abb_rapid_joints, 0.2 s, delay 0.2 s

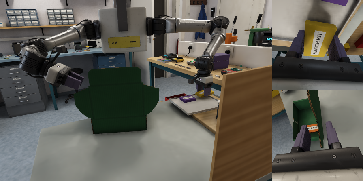R joints 72 41 -76 75 134 -63 -75, 612 -160 242, -4 86 -50, 100 4 -2, 36. L joints 82 84 -121 120 66 -64 -29, 313 457 58, -5 9 -99, -95 -30 2, 54. Torso joints 338. Camera 1248 67 429, -94 -1 -34, 1 100 -5
T_ROB_R: MoveAbsJ [71.9,41.3,-76.5,75.2,133.7,-63.4,-74.7], vmax, fine, tool0;
T_ROB_R: g_MoveTo 35.9;
T_ROB_L: MoveAbsJ [82.4,84.1,-120.6,120.2,65.7,-63.8,-29.0], vmax, fine, tool0;
T_ROB_L: g_MoveTo 53.7;
Set_torso [337.6];

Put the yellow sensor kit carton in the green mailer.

T_ROB_R: MoveAbsJ [72.0,41.3,-76.5,75.0,133.7,-63.6,-74.7], vmax, fine, tool0;
T_ROB_L: MoveAbsJ [85.6,81.3,-114.9,124.5,70.9,-72.0,-16.0], vmax, fine, tool0;
T_ROB_L: g_MoveTo 50.0;
